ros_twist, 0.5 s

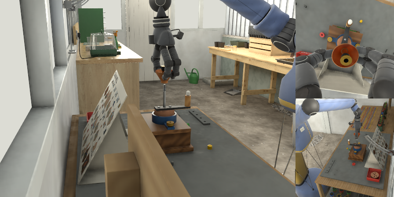R 784 -92 276, -6 2 -100, -3 100 3, 52, tips 0 -38 161, 15 37 163, -15 37 164. Base. Camera 1203 888 487, -33 -91 -27, -94 34 -1

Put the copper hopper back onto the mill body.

twist: {linear: {x: -0.002, y: 0.000, z: -0.026}, angular: {x: 0.00, y: 0.05, z: 0.00}}
gripper: {position: 0.051}
thumb: {thumb_x: 0.000, thumb_y: 0.000, thumb_z: 0.000}
index: {index_x: 0.000, index_y: 0.000, index_z: 0.002}
middle: {middle_x: 0.000, middle_y: -0.001, middle_z: -0.002}
cmd_vel: {linear: {x: 0.000, y: 0.000}, angular: {z: 0.000}}
